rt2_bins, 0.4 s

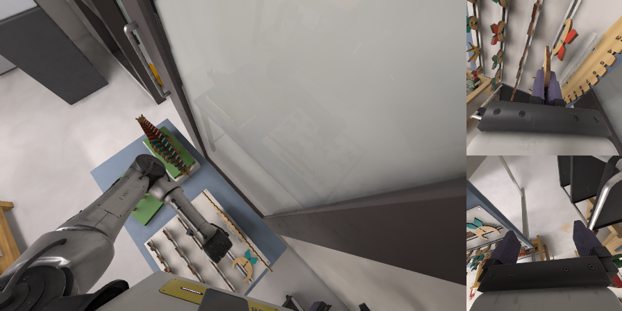R -23 -370 204, -30 7 -95, -62 -77 14, 94. L 115 68 181, -12 13 -98, 92 -36 -16, 6. Camera 215 13 941, 36 9 -93, 24 -97 0

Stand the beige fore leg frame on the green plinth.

0 128 128 128 128 128 128 0 144 199 143 140 109 180 255
